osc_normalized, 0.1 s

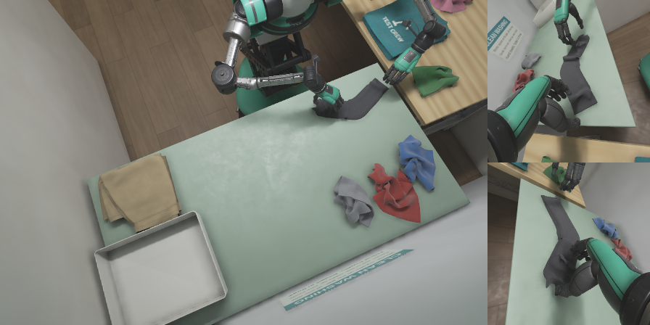R 508 -19 54, 0 1 -100, 54 84 1, 76, tips 15 1 124, 21 92 125, 4 92 125, -12 93 122, -28 94 108. L 516 292 79, 1 -2 -100, -38 92 -2, 55, tips 15 -12 125, 21 -82 126, 4 -81 125, -12 -82 122, -28 -84 109. Base. Camera 944 -578 1206, -27 10 -96, 40 92 -2

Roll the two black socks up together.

[0.004, 0.004, -0.037, 0.000, 0.000, 0.000, -0.57, 0.000, 0.000, 0.000, 0.000, 0.000, 0.000, 0.000, 0.000, 0.000, 0.000, 0.000, 0.000, 0.000, 0.000, 0.000, 0.000, 0.000, 0.000, 0.000, 0.000, 0.000, -0.14, 0.000, 0.000, 0.000, 0.000, 0.000, 0.000, 0.000, 0.000, 0.000, 0.000, 0.000, 0.000, 0.000, 0.000, 0.000, 0.000, 0.000, 0.000]
